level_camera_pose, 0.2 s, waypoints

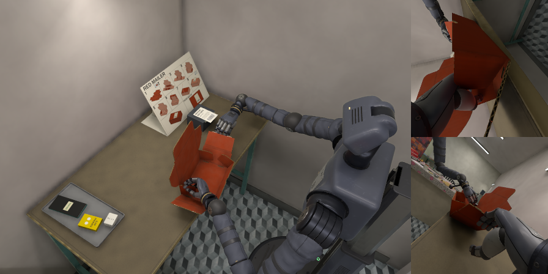R 125 1131 1072, -32 81 -49, -43 -59 -69, 50, tips 15 14 124, 21 79 125, 4 79 125, -12 80 122, -27 82 109. L -54 1148 756, -83 49 28, -30 4 -95, 0, tips 14 -50 121, 20 -60 127, 3 -60 127, -12 -43 118, -28 -52 109. Base. Camera 2019, 2 73 69, 100 -2 0
R531783518468581451457441431050t500500500i500500500m500500500r500500500l500500500 L487787439417549528470504405000t500500500i500500500m500500500r500500500l500500500 B500500500

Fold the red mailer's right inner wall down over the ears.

R528780513472583452460444427050i500501500m501500500 L485795438419554524471500404000t507469479i499528488m502517492r499494504
